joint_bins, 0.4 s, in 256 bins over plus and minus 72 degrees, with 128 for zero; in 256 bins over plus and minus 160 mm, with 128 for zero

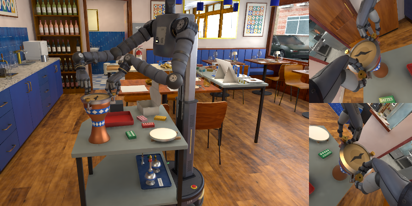R joints 55 9 -43 50 73 -78 -69, 620 -43 295, 0 0 -100, 0 100 0, 19, tips 16 30 124, 24 64 125, 6 63 125, -10 42 56, -22 42 51. L joints 25 21 -49 113 3 -92 54, 486 77 295, 0 1 -100, -100 -6 0, 26, tips 15 -27 124, 24 -68 125, 6 -68 125, -10 -40 59, -22 -40 54. Torso joints 929. Base. Camera 922 1419 666, -45 -84 -30, -88 47 0

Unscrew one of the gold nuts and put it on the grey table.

128 128 128 128 128 128 128 13 128 128 128 128 128 128 128 128 128 128 128 128 128 128 128 144 152 122 119 198 173 48 77 128 130 128 127 127 128 128 127 128 128 128 130 129 129 131 128 128 128 128
